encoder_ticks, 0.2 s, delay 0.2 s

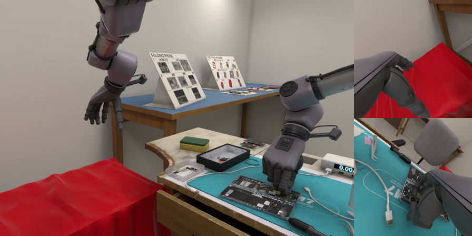R joints -41 9 106 49 -67 -101, 85 -210 761, 0 1 -100, 6 100 1, 3, tips 16 33 104, 22 59 105, 5 45 64, -12 42 58, -28 39 52. L joints 43 -21 25 144 36 -147, 618 -71 863, 0 0 -100, -100 0 0, 96, tips 15 12 123, 26 -105 124, 5 -106 125, -16 -106 122, -40 -102 103. Torso joints 606. Base. Camera -87 378 1077, 65 -72 -23, -74 -67 2
1587,2149,3251,2601,1285,895,3,16,33,104,22,59,105,5,45,64,-12,42,58,-28,39,52,2533,1813,2328,3682,2461,373,96,15,12,123,26,-105,124,5,-106,125,-16,-106,122,-40,-102,103,606,0,0,2048

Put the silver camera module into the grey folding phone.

1578,2152,3263,2598,1288,900,0,17,38,106,22,54,107,5,45,64,-11,41,58,-27,39,53,2526,1812,2344,3688,2469,363,96,15,12,123,26,-105,124,5,-106,125,-16,-106,122,-40,-102,103,605,0,0,2048
